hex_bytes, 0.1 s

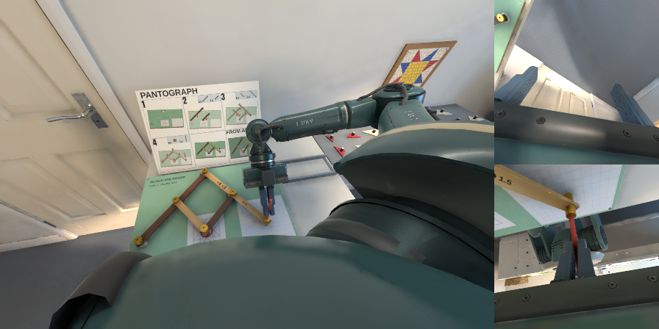R 58 425 209, 13 71 -69, 98 0 19, 6. L -531 201 24, 0 100 0, -82 0 -57, 110. Base. Head -35 49. Camera 530, 0 75 66, 100 0 0

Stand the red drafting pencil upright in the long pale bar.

8057FC802800800800FFF800800800800800800000800800800800800
